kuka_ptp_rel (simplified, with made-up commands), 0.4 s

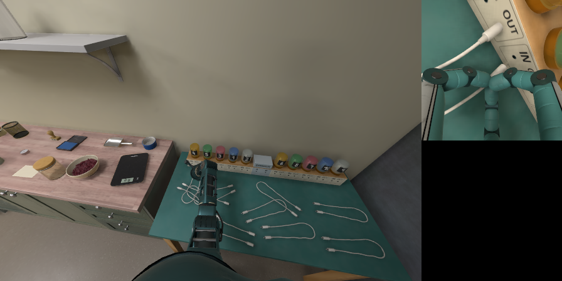R joints 24 27 70 32 -79 54, 621 -192 40, 53 -32 -78, -11 -94 31, 0, tips 0 -10 137, 4 2 133, -9 5 137. Torso joints 720. Base. Head -23 43. Camera 106 -32 801, 68 -28 -68, -39 -92 0

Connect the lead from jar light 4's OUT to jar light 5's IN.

PTP_REL {A1 0.02, A2 2.12, A3 -3.72, A4 0.11, A5 2.05, A6 -0.77}
GRIP(3.9)
